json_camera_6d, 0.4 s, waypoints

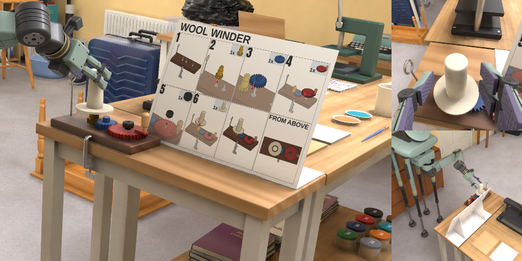R -248 -129 1425, 31 33 89, 89 22 -39, 63. Base. Camera 467, 10 -95 -29
{"arm": {"position": [-0.248, -0.129, 1.425], "rotation": [0.326, -0.916, 0.232, 0.893, 0.219, -0.392], "gripper": 0.063}, "base": [0.000, 0.000, 0.000]}

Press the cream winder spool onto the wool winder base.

{"arm": {"position": [-0.267, -0.167, 1.363], "rotation": [0.325, -0.916, 0.234, 0.893, 0.217, -0.393], "gripper": 0.070}, "base": [0.000, 0.000, 0.000]}
